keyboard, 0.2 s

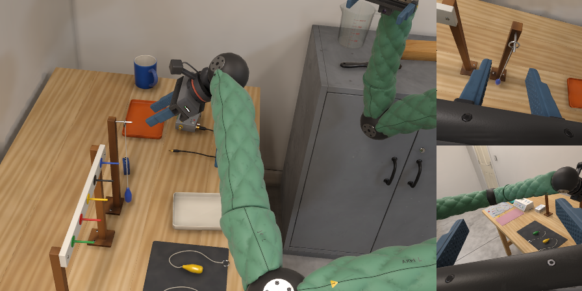R 396 518 1142, -57 7 -82, -82 1 57, 110. L -92 746 1005, -77 64 9, 10 -2 99, 44. Camera 1879, 5 64 77, 100 -7 0

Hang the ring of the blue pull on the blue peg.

L> a15 f10 w11 k1 q1
